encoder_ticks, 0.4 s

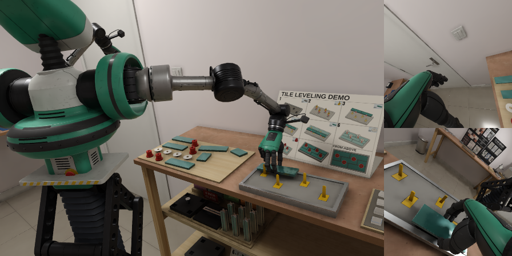R joints 78 76 -120 50 -67 94 -1, 223 -644 899, -4 -5 -100, -87 50 1, 43, tips 15 15 124, 24 72 125, 6 72 125, -11 42 56, -22 41 51. L joints 86 19 -50 87 48 -106 47, 548 60 1295, 0 0 -100, -100 0 0, 96, tips 15 12 123, 21 -106 124, 4 -106 125, -13 -107 122, -28 -104 102. Torso joints 374. Base. Camera -705 -555 1412, 92 21 -33, 18 -97 -13
2936,2907,686,2615,1287,3118,2036,43,15,15,124,24,72,125,6,72,125,-11,42,56,-22,41,51,3026,2267,1482,3041,2589,840,2584,96,15,12,123,21,-106,124,4,-106,125,-13,-107,122,-28,-104,102,374,0,0,2048

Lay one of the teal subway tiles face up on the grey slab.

2923,2899,687,2609,1297,3108,2032,28,16,36,121,23,62,123,6,63,123,-11,43,56,-22,41,51,3026,2267,1483,3042,2589,840,2585,96,15,12,123,21,-106,124,4,-106,125,-13,-107,122,-28,-104,102,374,0,0,2048
